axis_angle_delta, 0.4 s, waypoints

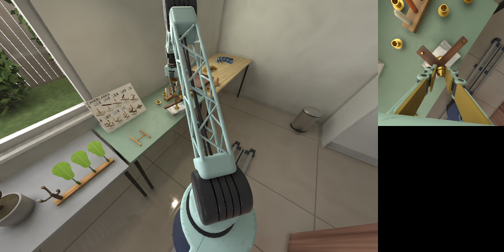R 757 -609 966, -1 0 -100, -92 -38 0, 26. Base. Camera 28 146 1602, 41 -55 -73, -80 -60 0

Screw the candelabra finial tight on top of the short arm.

position: 0.0 -0.1 0.0; rotation: 0.00 -0.01 -1.00 37.3; gripper: 0.0
base: 0.0 0.0 0.0
